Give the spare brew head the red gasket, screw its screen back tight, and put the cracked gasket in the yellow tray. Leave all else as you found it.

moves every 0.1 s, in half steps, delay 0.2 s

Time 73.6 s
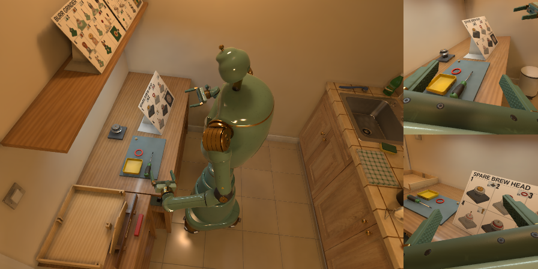C550 R494790571406506466466464587110e602765550 L462805431468509594590534527110e545771384

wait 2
L497502504496500502500
L491506509493502504500
L483510515487504506500
L476512519482506509500e474502493
L469514522477506512500e470502488
L461516524472506516500e464502491
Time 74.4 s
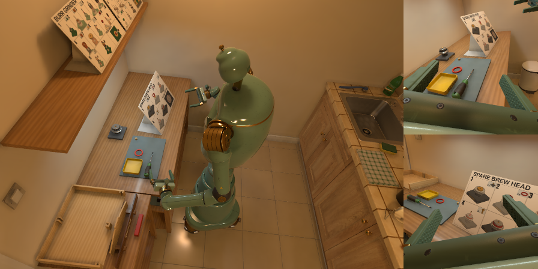C550 R494790571406506466466464587110e602765550 L459807433469514594589539523110e544771384

L453518526468506521500e459502494
L444516526462508528500e454502492
L436514523458508532500e449500492
L425508520455508540500e445498492
L414498516453508548500e442494491
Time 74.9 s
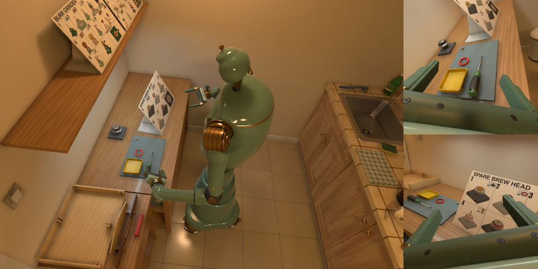C550 R494790571406506466466464587110e602765550 L447811440471535589581559503110e533772382

L406484513448506557500e438490488
L398468511447506564500e436486487
L392448511447508573500e431484487
L388426513448512580500e429480488
L393404518450514588500e431474487
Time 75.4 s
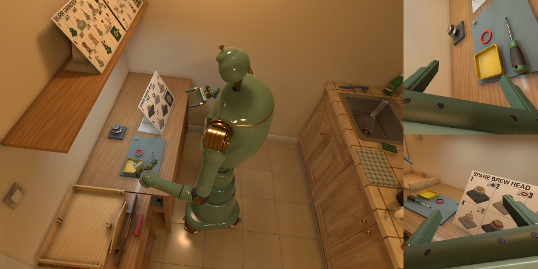C550 R494790571406506466466464587110e602765550 L422808444454553571543584465110e517770380

L403382526451516594500e433468486
L419364536452518597500e435466486
L440352546454524601500e437462485
L467348555455528603500e440458483
L493352562456532605500e445454483
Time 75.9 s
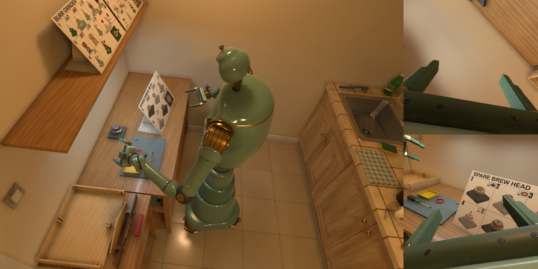C550 R494790571406506466466464587110e602765550 L397779451426531560469563429110e498763376

L520364568457538602500
L546382569456542600500
L565406564455544598500
L578432557453546599500e461444479
L582458544451548598500e465444479
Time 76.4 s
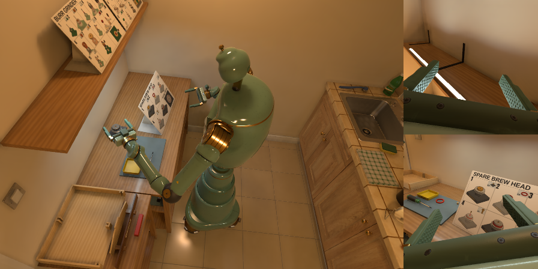C550 R494790571406506466466464587110e602765550 L401744468439493579424478439110e484750372

L583484528448548597500e470444479
L579506510445548597500
L568524493447548596500
L555536475450546592500
L540542460452546584500
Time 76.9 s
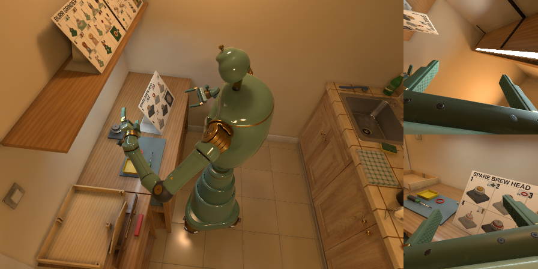C550 R493790571406506466466464587110e602765550 L421738476484502599466406496110e475735366

L528542448456544573500
L518540442460540563500
L511536441466536553500
L505530446472532543500
L501524453477526534500
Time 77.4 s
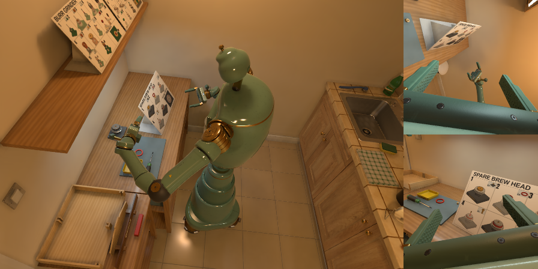C550 R493790571406506466466464587110e602765550 L430749464508539592538414533110e473723361

L500518460479520526500
L500512469485516519500
L501508479490510512500
L499504489
hold
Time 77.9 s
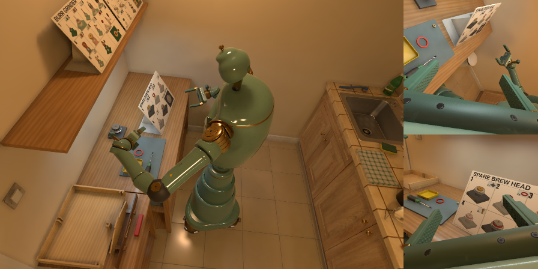C550 R494790571406506466466464587110e602765550 L430754453513557581565433537110e473718358

hold
hold
R496482497491500496500
R491462496478500491500
R481432494460502482500
R476404492445502474500
